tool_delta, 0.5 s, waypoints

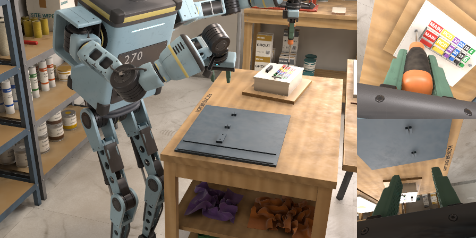R 142 576 1557, 14 83 54, -97 0 25, 44. L 517 588 2160, 1 100 0, -17 0 -99, 29. Base. Camera 1678, 0 43 90, 100 1 0

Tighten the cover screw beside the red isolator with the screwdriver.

R500500500500500500500 L500499499500500375471 B500500500
